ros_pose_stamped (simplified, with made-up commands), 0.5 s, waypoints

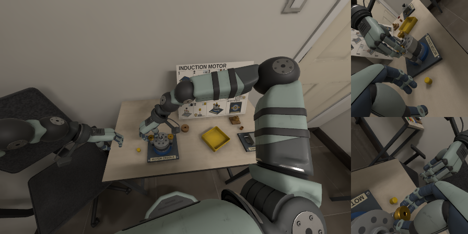R 402 12 108, 0 0 -100, 2 100 0, 18, tips 12 23 105, 20 53 105, 5 53 104, -8 36 47. L 402 164 110, -1 0 -100, -18 98 0, 31, tips 13 -17 104, 20 -61 106, 5 -61 105, -8 -33 55. Base. Head -16 51. Camera 127 -21 561, 61 -18 -78, -28 -96 0
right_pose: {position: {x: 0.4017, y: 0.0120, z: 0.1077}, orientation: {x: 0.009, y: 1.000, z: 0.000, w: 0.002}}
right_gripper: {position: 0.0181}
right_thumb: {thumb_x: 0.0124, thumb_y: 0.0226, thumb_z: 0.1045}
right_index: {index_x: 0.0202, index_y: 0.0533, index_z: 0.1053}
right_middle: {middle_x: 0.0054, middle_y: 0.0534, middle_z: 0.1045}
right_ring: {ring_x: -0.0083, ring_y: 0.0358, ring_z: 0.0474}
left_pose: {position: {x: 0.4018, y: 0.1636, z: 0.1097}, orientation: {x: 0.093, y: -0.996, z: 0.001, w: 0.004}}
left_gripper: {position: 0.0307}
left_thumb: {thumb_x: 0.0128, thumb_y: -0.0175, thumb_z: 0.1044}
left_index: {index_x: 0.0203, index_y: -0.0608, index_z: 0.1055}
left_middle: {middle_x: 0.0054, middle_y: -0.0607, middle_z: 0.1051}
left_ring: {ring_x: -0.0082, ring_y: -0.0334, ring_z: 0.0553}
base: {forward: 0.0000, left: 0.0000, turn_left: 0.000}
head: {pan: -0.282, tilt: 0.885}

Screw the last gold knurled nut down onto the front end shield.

right_pose: {position: {x: 0.4007, y: 0.0118, z: 0.1069}, orientation: {x: 0.369, y: 0.930, z: -0.003, w: 0.001}}
right_gripper: {position: 0.0034}
right_thumb: {thumb_x: 0.0143, thumb_y: 0.0350, thumb_z: 0.1014}
right_index: {index_x: 0.0188, index_y: 0.0457, index_z: 0.1029}
right_middle: {middle_x: 0.0052, middle_y: 0.0496, middle_z: 0.1032}
right_ring: {ring_x: -0.0082, ring_y: 0.0351, ring_z: 0.0480}
left_pose: {position: {x: 0.4019, y: 0.1637, z: 0.1096}, orientation: {x: 0.093, y: -0.996, z: 0.002, w: 0.004}}
left_gripper: {position: 0.0306}
left_thumb: {thumb_x: 0.0130, thumb_y: -0.0172, thumb_z: 0.1044}
left_index: {index_x: 0.0203, index_y: -0.0610, index_z: 0.1055}
left_middle: {middle_x: 0.0055, middle_y: -0.0610, middle_z: 0.1053}
left_ring: {ring_x: -0.0082, ring_y: -0.0334, ring_z: 0.0554}
